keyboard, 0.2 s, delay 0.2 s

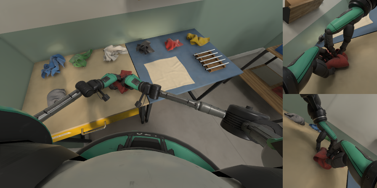R -108 503 334, -49 81 33, -66 -59 47, 5, tips 15 37 125, 21 57 126, 3 57 125, -13 58 122, -28 59 109. L -156 519 349, 19 95 26, -54 32 -78, 32, tips 15 -25 124, 21 -73 125, 4 -71 125, -12 -70 122, -28 -74 110. Base. Head 5 57. Camera 1321, -1 88 47, 100 1 0

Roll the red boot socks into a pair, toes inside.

R> d3 r3 s2 j1 L> d1 w2 i1 l1 x22 thumb 0 -1 0 middle 0 3 0 ring 0 2 0 little 0 4 0
